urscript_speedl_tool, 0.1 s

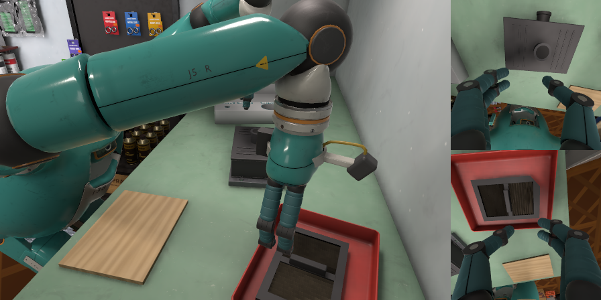R 82 274 298, 0 100 0, -45 0 -89, 38, tips 0 -28 145, 12 27 147, -12 27 147. L 55 232 707, -5 100 -1, -5 -1 -100, 54, tips 0 36 145, 12 -35 146, -12 -35 147. Base. Camera 402, 1 47 88, 100 -1 0

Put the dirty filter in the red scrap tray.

speedl(in_tool([-0.047, 0.057, -0.032, 0.00, 0.00, 0.00]), a=5) # right
rq_move(178) # right
set_thumb([0.000, 0.000, 0.000]) # right
set_index([0.000, 0.000, 0.000]) # right
set_middle([0.000, 0.000, 0.000]) # right
speedl(in_tool([-0.054, -0.050, -0.008, 0.00, 0.00, 0.00]), a=5) # left
rq_move(145) # left
set_thumb([0.000, 0.000, 0.000]) # left
set_index([0.000, 0.000, 0.000]) # left
set_middle([0.000, 0.000, 0.000]) # left
set_base([0.000, 0.000, 0.00])
